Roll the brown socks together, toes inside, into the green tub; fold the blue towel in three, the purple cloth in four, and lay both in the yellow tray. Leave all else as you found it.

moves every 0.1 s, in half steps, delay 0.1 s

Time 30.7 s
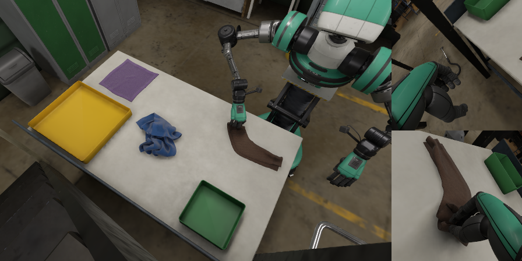C559 R560748408500600507509507401000t516538625i522552626m504550625r487547622l472549610e546696515 L646721329500600501562499578040t515481624i521425625m504426625r487425622l472423609e732713374

R504484460558500508500
R506496455552500506500
R506508452545500506500
R507514456533500504500
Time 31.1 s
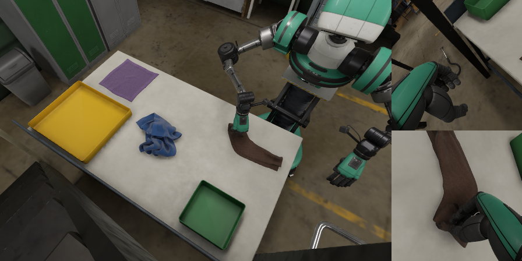C559 R561746401497590544508544411000t516538625i522552626m504550625r487547622l472549610e545702487 L646721329501600501562499578040t515481624i521425625m504426625r487425622l472423609e732713374

R504514467518500503500
R501508486504500502500t500510496i499495498m500502499r500506501l499505501
Rt500495498i499509500m500513500r500513501l498515501
R499496503496500500500t499485499i499517500m500520500r499522500l499521501
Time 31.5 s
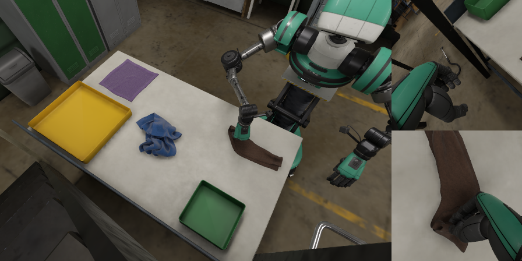C559 R561748395495584554507554416000t516538625i522553626m504551625r487550622l472552610e548702472 L646721328500600501562499578040t515481624i521425625m504426625r487425622l472423609e732713374

R499496503493500500500t500482500i499519499r500516499l500517500
R500494500489496497500t500487501m500511500r501508499l501508499
R501494497486492496500i500506499r501506500l502506498
R501494490478482494500i500501500
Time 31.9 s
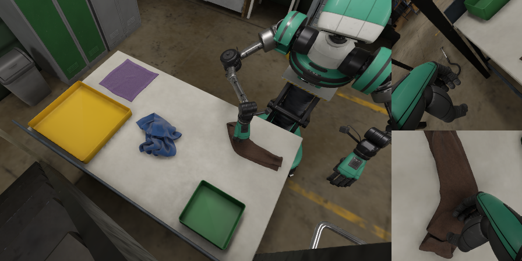C559 R561747395495587549509549413033t515522624i521571625m504570625r488567622l471570610e548702475 L646721329500600501562499578040t515481624i521425625m504426625r487425622l472423609e732713374

R498496485470476492500r500504500
R497494479462472490500l500501500
R498492480459472489500
R497480488459482489500
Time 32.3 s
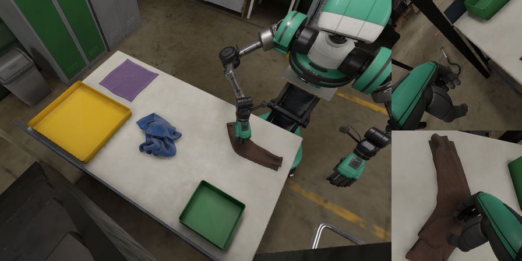C559 R561746391493596527527528408035t515522624i521571625m504571625r488572622l473574609e547703481 L646721329500600501562499578040t515481624i521425625m504426625r487425622l472423609e732713374

R497466502458494488500e491496571
R495456524458508488500
R497456546459520489500
R497466562462528490500
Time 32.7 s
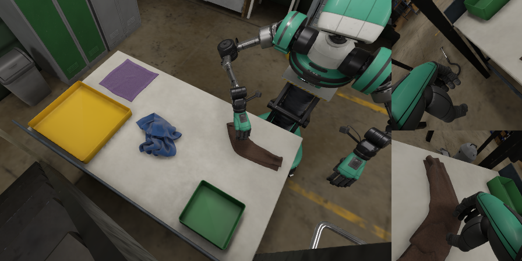C559 R560739392500600498529498404035t515522624i521571625m504571625r488572622l473574609e545703496 L646721328500600501562499578040t515481624i521425625m504426625r487425622l472423609e732713374

R499478568465530493500
R500488556474524495500
R503494536484516496500
R500498516491508496500
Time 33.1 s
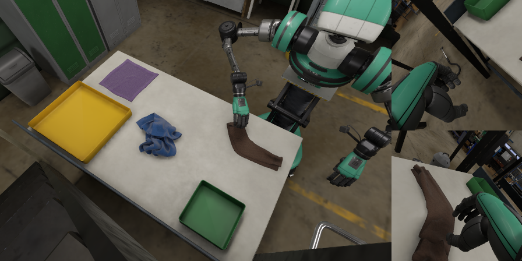C559 R561735403502597475511475404035t515522624i521571625m504571625r488572622l473574609e547694520 L646721329500600501562499578040t515481624i521425625m504426625r487425622l472423609e732713374

hold
R501500502
hold
R499504503503500501500t500498500i500503500m500503500r500503500l500503500
R499524514507498500500t500492500i500509500m500509500r500509500l500508500
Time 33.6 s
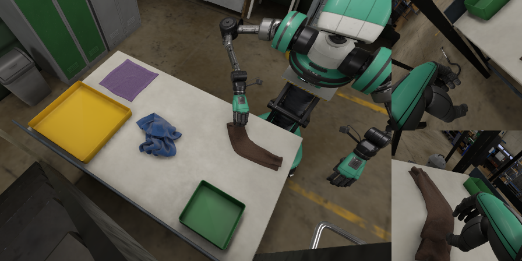C559 R561735404502596472509472404035t515522624i521571625m504571625r488572622l473574609e548691524 L646721329500600501562499578040t515481624i521425625m504426625r487425622l472423609e732713374

R499548526514498501500t500487500i500514500m500513500r500513500l501511500
R500560535517496501500i500511500m500511500r500511500
R499558533517496501500
R499552522l500502500
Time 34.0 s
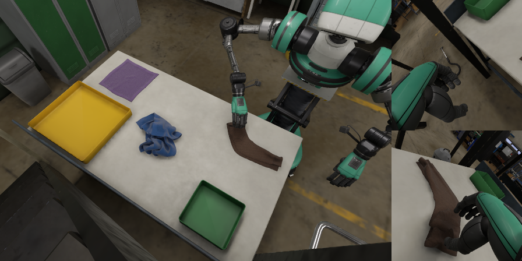C559 R561743409502598480510480403057t515511624i521584626m504583625r488584622l473584609e548691525 L646721329500600501562499578040t515481624i521425625m504426625r487425622l472423609e732713374

R500544507l499502500
R503530501l499502500
R500516500
R500508500
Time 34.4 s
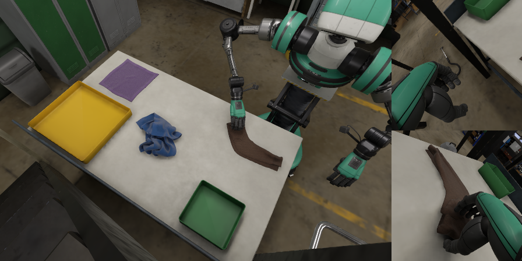C559 R560752412502599485511485402062t515508624i521585626m504585625r488586622l473587609e549693525 L646721329500600501562499578040t515481624i521425625m504426625r487425622l472423609e732713374

R499508498
R502508499
R502506499
R502508499
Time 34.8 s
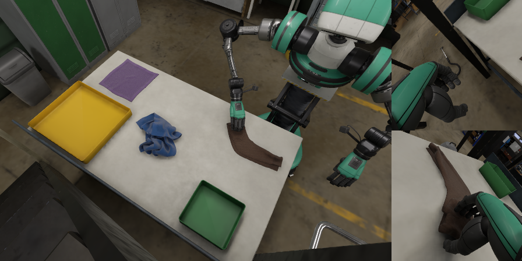C559 R560754411502599485511485402062t515508624i521585626m504585625r488586622l472588609e549694525 L646721329500600501562499578040t515481624i521425625m504426625r487425622l472423609e732713374

hold
R500508500500500500500
R498506501
hold
hold
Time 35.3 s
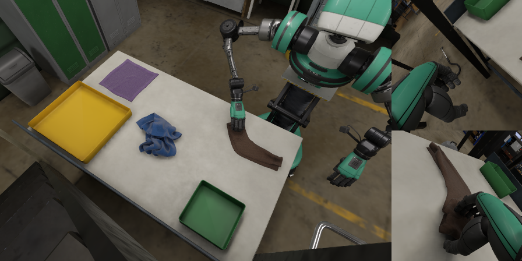C559 R561754411502599486512486402062t515508624i521585626m504585625r488586622l472588609e549694524 L646721329500600501562499578040t515481624i521425625m504426625r487425622l472423609e732713374

R500506500
hold
Rt501503500i500498500m500497500r500497500l500497500
R501506497t501505500i500499500m500499500r500495500l500495500
R500506496497500499500t501510500i500496500m500498500r500495500l500495500
R500506493495500499500t501515500i500494500m500497500r500496500l500497500
R500506493493500500500l500498500
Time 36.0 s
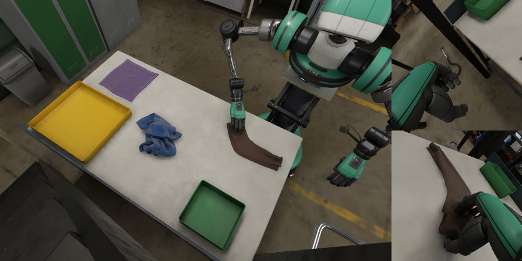C559 R561754411502599485512485402057t515511624i521583626m504584625r488581622l472582609e549695524 L646721329500600501562499578040t515481624i521425625m504426625r487425622l472423609e732713374

R500504493493500500500t501515498i500493499m500495499r500496500l500497500
R500504493495500499500t500509498i500494499m500494499r500494500l500494500
R500504493495500499500t500511498i500492499m500493499r500493500l500494500
R501502495493500500500t500508499i500493500m500494500r500494500l500494500
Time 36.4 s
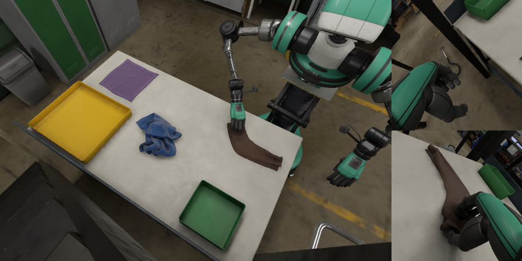C559 R561754409502598481512481402034t516527623i521575625m504577624r488576622l472578609e549695524 L646721329500600501562499578040t515481624i521425625m504426625r487425622l472423609e732713374

R501502495493500500500t500508499i500493499m500495500r500496500l500496500
R500504493492500498500t500506499i500494499m500495500r500496500l500495500
R500506493492500498500t500506499i500494499m500495500r500495500l500495500
R500508493493500500500m500495500r500495500l500495500
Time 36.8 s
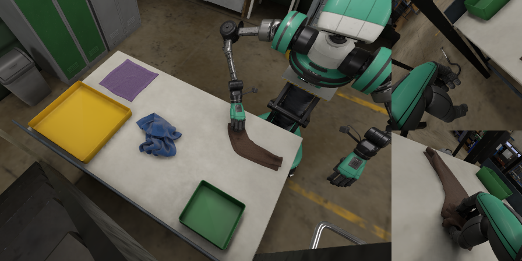C559 R561755407503597476511476404018t516535621i521567624m504571624r488570622l472572609e549696524 L646721329500600501562499578040t515481624i521425625m504426625r487425622l472423609e732713374

R501506495496500500500t500504500i500496500m500496500r500496500l500496500
R501504495t500503500i500496500m500496500r500496500l500496500
R500504493t500503500i500496500m500496500
R499504491t500504499i500496499m500496500r500496500l500497500
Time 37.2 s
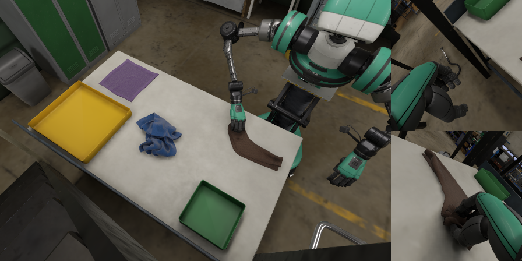C559 R561755406503596473511473404010t516539621i521563624m504566624r488565622l472566609e550697524 L646721329500600501562499578040t515481624i521425625m504426625r487425622l472423609e732713374

R500504493t500505499i500495499m500496500l500497500
R500504493r500497500l500497500
R500504493
R501504495t500506498i500495499m500497499r500497500l500498500
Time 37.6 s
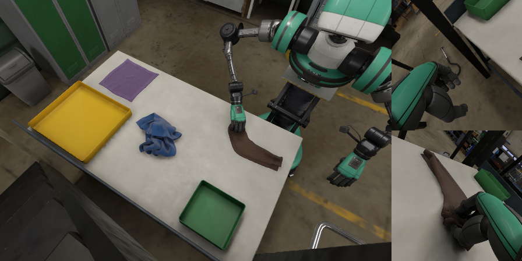C559 R561755405503596473511473404007t516540622i521561624m504563624r488561622l472563609e550698523 L646721329500600501562499578040t515481624i521425625m504426625r487425622l472423609e732713374

R501504497l500498500
hold
R499506498t501507498
Rm500497500
R500506500
Ri500495499r500499500l500499500
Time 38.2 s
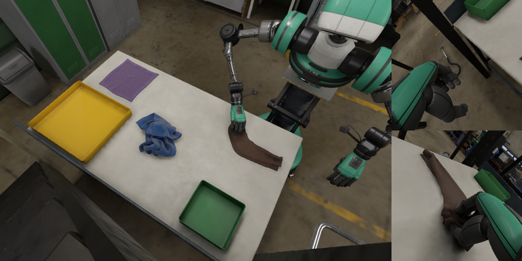C559 R561755404503596473512473404006t516540622i521560624m504562625r488559622l472561609e550699522 L646721329500600501562499578040t515481624i521425625m504426625r487425622l472423609e732713374

Rt500508498m500497499r500498500
Ri499494499
R500508500m500496499l500499500
R500508500i499493498r500498499l500499500
Rt501509497i500493498l500498500
R499500498m501496499
R498496497509502499500
R500490493517502501500i500493498r500498500
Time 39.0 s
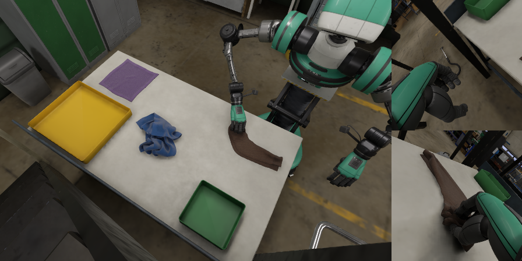C559 R561755404503596473512473404005t516540623i521560625m504561625r488557622l472558609e549699522 L646721329500600501562499578040t515481624i521425625m504426625r487425622l472423609e732713374

R501474486533504504500m500496499
R502460480545504506500i500493498
R502454471552504506500l500499500
R503458466554502505500t501511496i499492498m500496499
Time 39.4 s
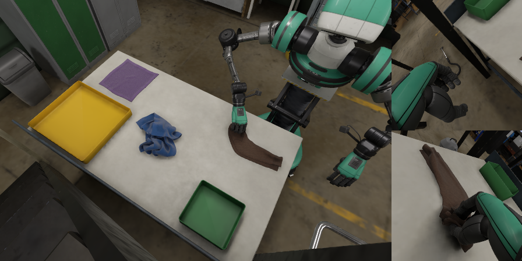C559 R561750402501600493510493401005t516539623i521560625m504560625r488556622l472558609e548703513 L646721329500600501562499578040t515481624i521425625m504426625r487425622l472423609e732713374

R505468457557498506500r500499500
R504480451555492507500
R505494446549484508500
R507506445543476510500r500499500l500499500
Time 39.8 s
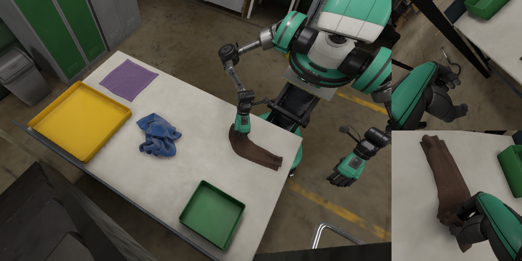C559 R562744395497595532510532406004t516540623i521559625m504559625r488555622l472557609e547705484 L646721329501600501562499578040t515481624i521425625m504426625r487425622l472423609e732713374

R508516451532468507500t500511496i500492497
R506520459519464505500
R504522472508466502500
R503518482501472502500t500511496
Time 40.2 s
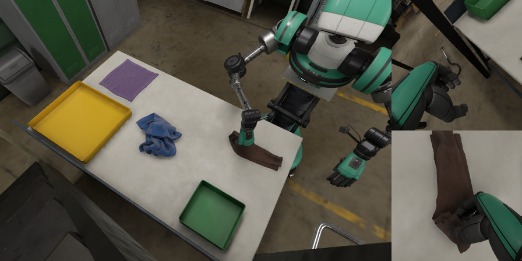C559 R563746386484584552527554420004t516540623i521559625m504558625r487554622l472556609e553702462 L646721328500600501562499578040t515481624i521425625m504426625r487425622l472423609e732713374

R502510492497482499500t500504498i500498499m500501499r500504500l500505501
R501502497496490500500t499490501i500508500m500509500r500509500l500513501
R499498503495494499500t498481501i500514500m500514500r500519500l500517500
R498496504495494499500t498479502i500515501m500514501l500511500
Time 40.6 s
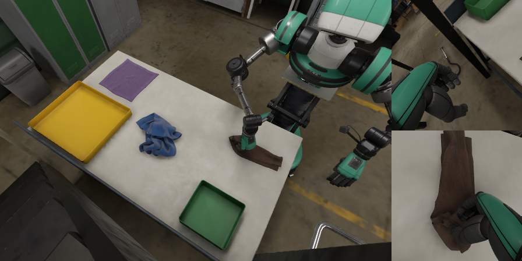C559 R563748383476584548538554425007t516539623i521560625m504561625r487558622l472561610e554702459 L646721329500600501562499578040t515481624i521425625m504426625r487425622l472423609e732713374

R498494504495492496500t499487501i500509501m500508501l501508499
R499494503493490492500i500503500m500503500l501505499
R503494498488482488500
R506496494484472484500l500502500
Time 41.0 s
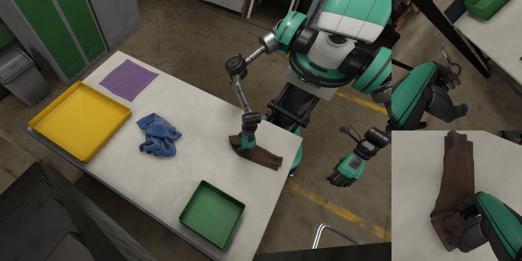C559 R562747383476587544544550425039t515520624i521574626m504574626r487574622l473574609e553702462 L646721329500600501562499578040t515481624i521425625m504426625r487425622l472423609e732713374

R506496490480464482500
R507498489478462478500
R506496487477462477500
R506492490477464477500
